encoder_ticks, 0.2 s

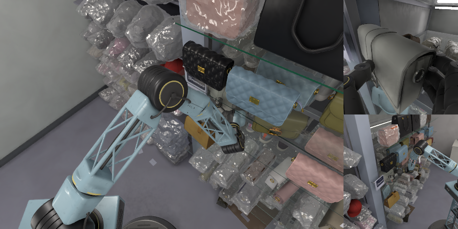R joints 44 60 -21 101 -45 -77 118, 654 -626 354, 96 -21 -17, -21 -98 0, 84, tips 0 -67 176, 30 46 177, 0 41 178, -30 45 178. Torso joints 673. Camera -61 -403 1241, 60 9 -80, -1 -99 -12
2554,2726,1814,3194,1533,1167,3385,84,0,-67,176,30,46,177,0,41,178,-30,45,178,673

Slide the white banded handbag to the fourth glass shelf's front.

2560,2718,1823,3212,1546,1151,3385,69,0,-36,175,30,39,177,0,28,176,-30,27,176,673
